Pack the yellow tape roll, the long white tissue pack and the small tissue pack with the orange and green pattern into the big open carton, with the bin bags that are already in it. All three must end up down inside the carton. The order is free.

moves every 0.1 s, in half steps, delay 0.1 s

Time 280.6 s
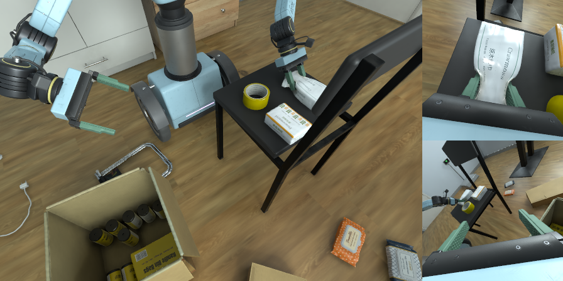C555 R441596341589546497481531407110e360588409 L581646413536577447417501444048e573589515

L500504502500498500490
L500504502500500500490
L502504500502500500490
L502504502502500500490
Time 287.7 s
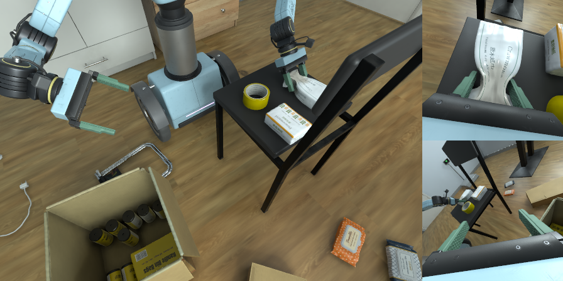C555 R441596341589546497481531407110e360588409 L581646413536577447417500444068e573589514

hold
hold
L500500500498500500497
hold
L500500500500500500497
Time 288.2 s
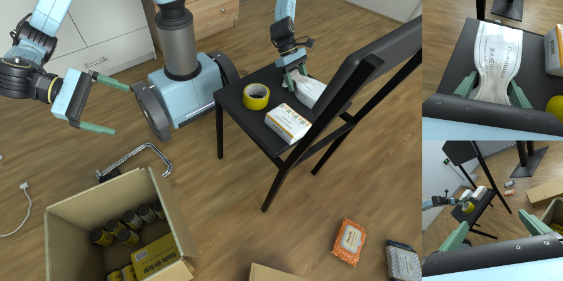C555 R441596341589546497481531407110e360588409 L581646413536577447417500444065e573589515

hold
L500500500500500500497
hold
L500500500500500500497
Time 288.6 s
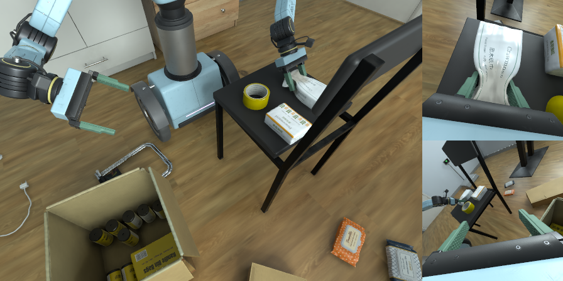C555 R441596341589546497481531407110e360588409 L581646413536576447417500444059e573589515

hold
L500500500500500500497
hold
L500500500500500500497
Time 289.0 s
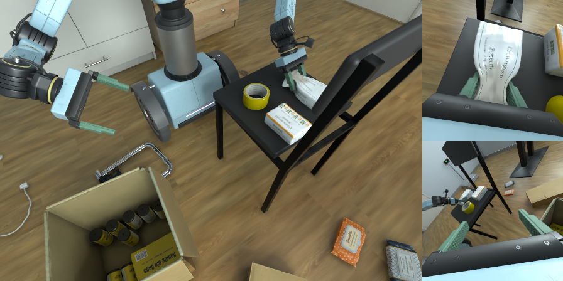C555 R441596341589546497481531407110e360588409 L581646413536576447417500444053e573589515

hold
L500500500500500500497
hold
L500500500500500500497
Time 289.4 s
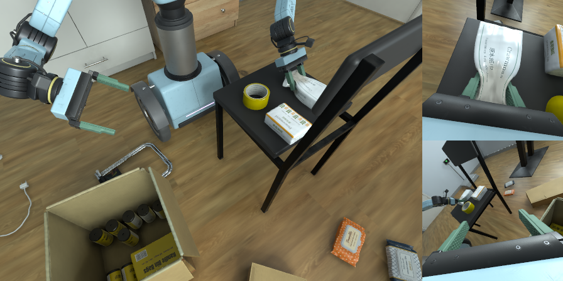C555 R441596341589546497481531407110e360588409 L581646413536576447417500444048e573589515

hold
L500500500500500500497
hold
L500500500500500500497
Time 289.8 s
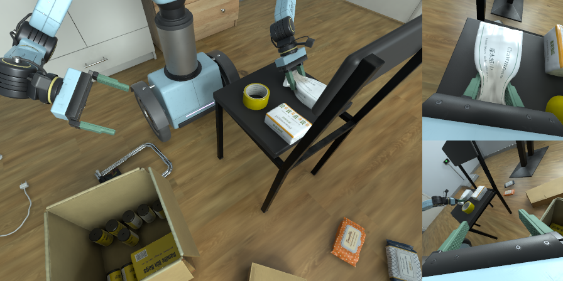C555 R441596341589546497481531407110e360588409 L581646413536576447417500444045e573589515

hold
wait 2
L496478500498504498500
L492454503494508496500
L490424503492514495497
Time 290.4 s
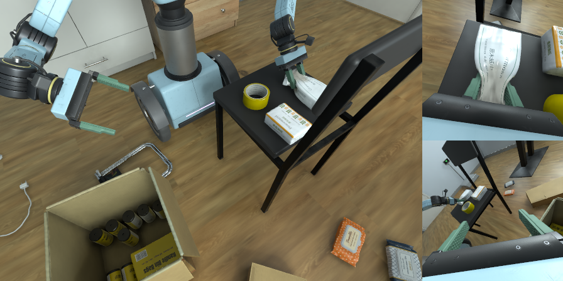C555 R441596341589546497481531407110e360588409 L580643413536576445416500445043e574589515

L486408503489516493500
L480410497488520495500
L471430492488524497500e519466519
L463450483488528499500e515472509
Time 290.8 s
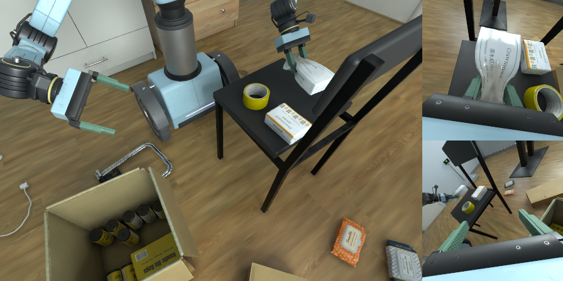C555 R441596341589546497481531407110e360588409 L576625413531569435410500457042e578582521

L452468477490532501500
L446482474492536503500
L444488472490538503500
L440490470490538503500
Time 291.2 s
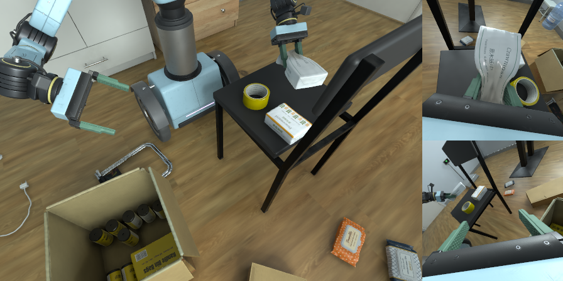C555 R441596341589546497481531407110e360588409 L566619408513565425402497481042e580578522

R502500502 L442488470490536503500
R513498507498494498500 L442490472490536503500
R525498516494486498500 L442490474490536503500e508484473
R540496525492478497500 L442490474492536503500
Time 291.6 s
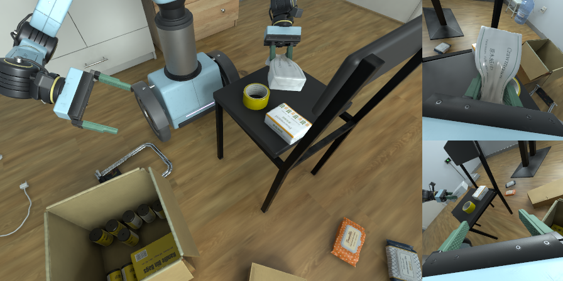C555 R442596342589546499483530406110e361588408 L554617403493560420400495505042e581577518

R551494534490472495500 L442488474492536503500
R557494536488468495500 L440490474492536503500
R557494538488468495500 L440490476490536503500
R557494536489470493500 L440490476490538503500
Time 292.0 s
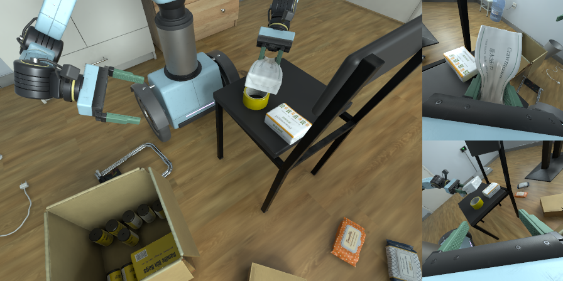C555 R453595349589544513503523403110e366590404 L541615398470555422405494532042e583573510

R555494536489470493500 L442488478490536503500
R555496536488468495500 L444488478492536503500
R555496538488468495500 L442490478492536503500
R555496536490470495500 L442488478490538503500
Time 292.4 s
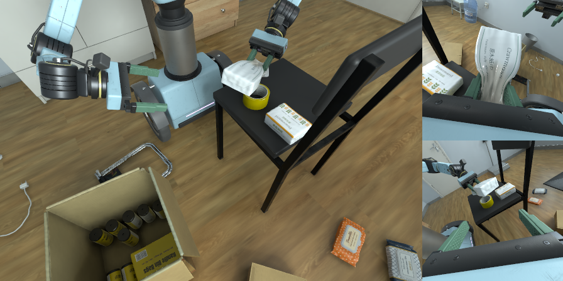C555 R465594356586542530527513404110e376592399 L529613393449550430418496557042e583569500

R553494536490470495500 L442490480490538503500
R546494531490472495500 L449490482490532503500
R538496525492478495500 L457492485492526503500
R530498520494484496500 L469492490494520502500
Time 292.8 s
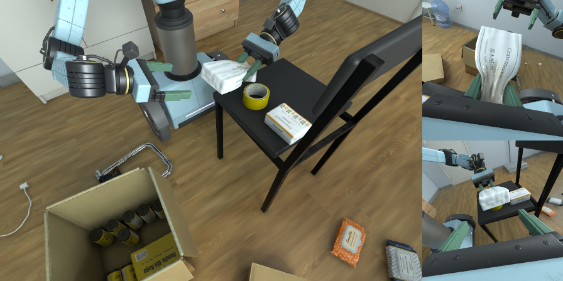C555 R478593364578542546549503413110e386592393 L516611388430544444437499578042e577576491

R521498514494488498500 L477494494496514502500
R511498507 L488498497
hold
L500500500500500500500
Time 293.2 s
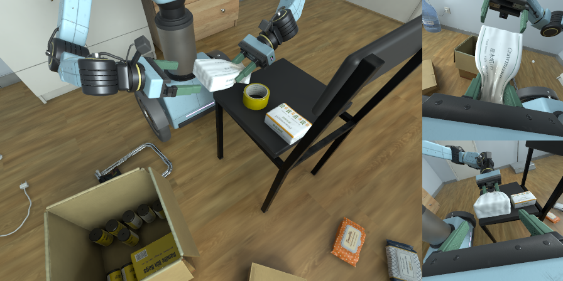C555 R481593367575542550556500417110e391592392 L511610387425542449444500583042e574578486

hold
hold
hold
hold
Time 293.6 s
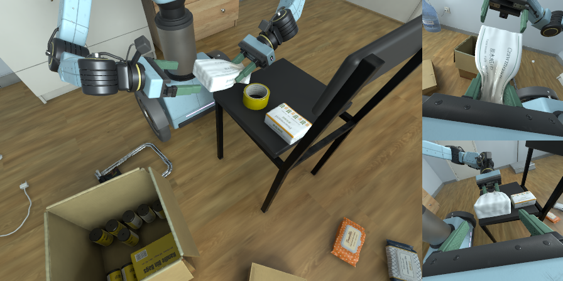C555 R481593367575542550555500417110e391592392 L511610387425542449444500583042e574578486

hold
hold
hold
R513506509e512510505
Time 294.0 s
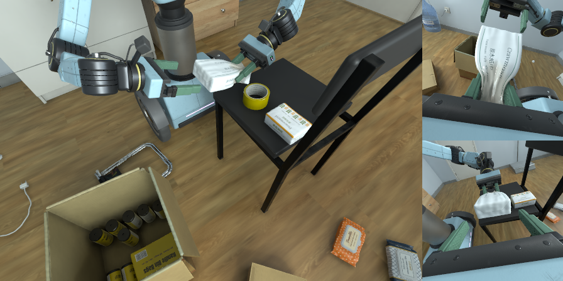C555 R481593367575542550555500417110e391592392 L511610387425542449444500583042e574578486

R527514518
R542522529
R551526532
R549526535
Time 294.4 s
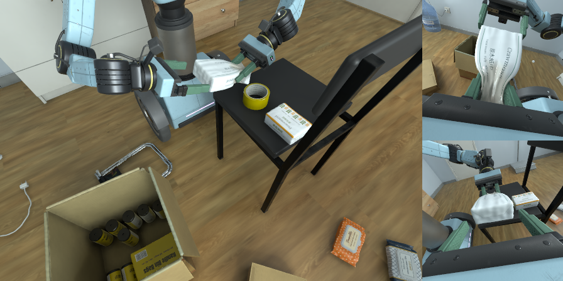C555 R488596371575542550556500417110e395595393 L511610387425542449444500583042e574578486

R542522529
R532516522
R521512514
R511506507
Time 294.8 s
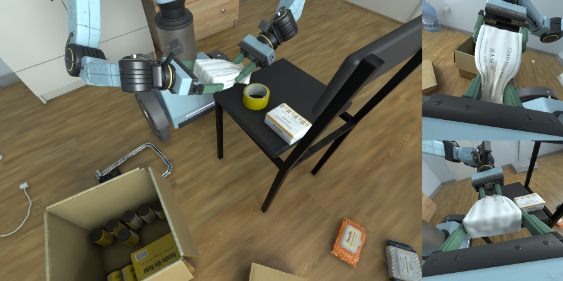C555 R496600376575542550555500417110e400598395 L511610387425542449444500583042e574578486

hold
hold
R500500500500498500497
hold
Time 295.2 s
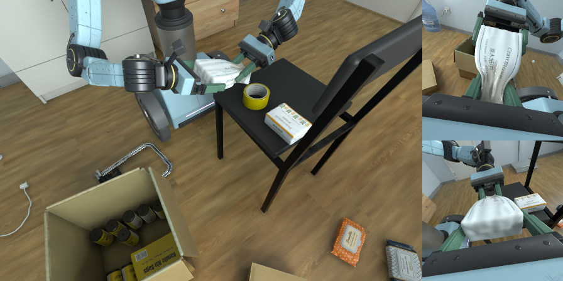C555 R498601377575542550555500417110e400599396 L511610387425542449444500583042e574578486

R500500500502500500497
hold
R500500500500500500497
hold
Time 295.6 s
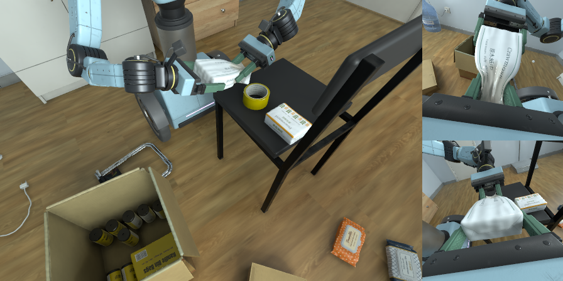C555 R498601377575542551556501417101e401599395 L511610387425542449444500583042e574578486

R500500500500500500497
hold
R500500500500500500497
hold
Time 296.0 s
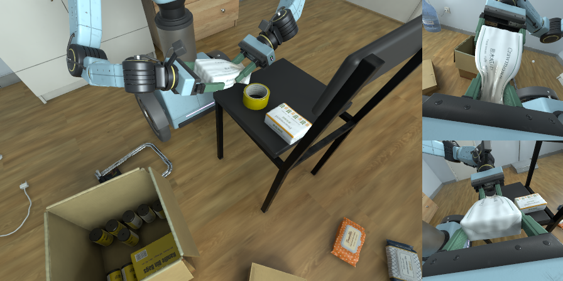C555 R498601377575542551556501417095e401599395 L511610387425542449444500583042e574578486

R500500502500500500497
hold
R500500500500500500497
hold
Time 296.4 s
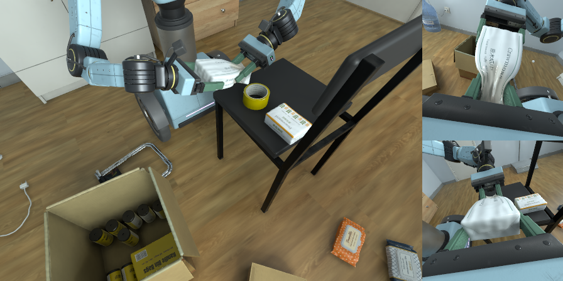C555 R498601378575542551556500417093e400599396 L511610387425542449444500583042e574578486

R500500500500500500497
hold
R500500500500500500497
hold
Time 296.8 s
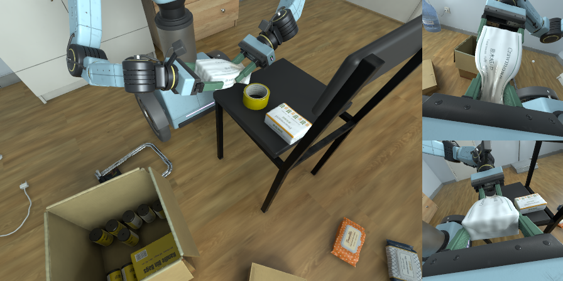C555 R498601377575542551556500417089e400599395 L511610387425542449444500583042e574578486

R500500500500500500497
hold
R500500500500500500497
hold
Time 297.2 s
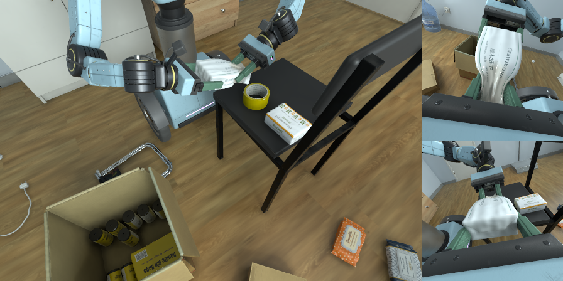C555 R498601377575542551556500417083e400599395 L511610387425542449444500583042e574578486

R500500502500500500497
hold
R500500500500500500497
hold
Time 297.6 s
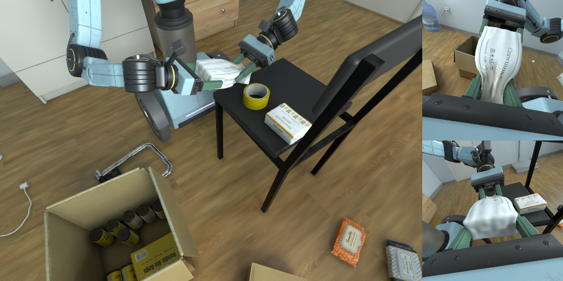C555 R498601377575542551556500417080e400599396 L511610387425542449444500583042e574578486

R500500500500500500497
hold
R500500500500500500497
hold
R500500500500500500497
hold
R500500500500500500497
hold
R500500502500500500497
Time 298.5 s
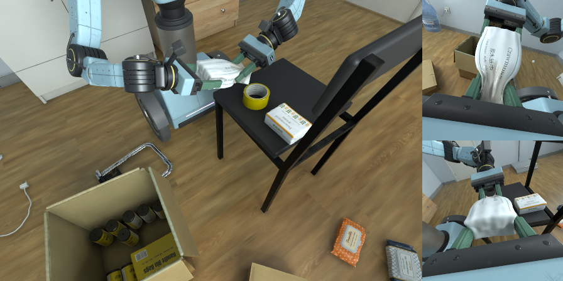C555 R497601377575542551555500417074e400599396 L511610387425542449444500583042e574578486

hold
R500500500
R500500500500500500497
R500500500
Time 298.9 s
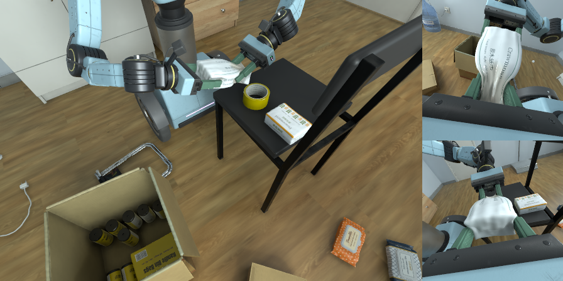C555 R498601378575542551555500417073e400599396 L511610387425542449444500583042e574578486

L500500500500500500540
L500500500500500500540
R500500500500500500497 L500498500500500500540
L500500500500500500540
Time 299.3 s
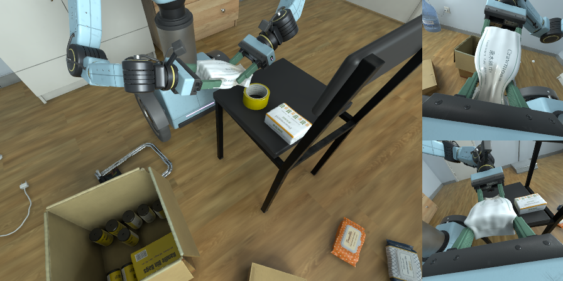C555 R497601377575542551555500417072e400599396 L511610387425542449444500583064e574578486

L500500500500500500532
hold
hold
R500498500500500500497
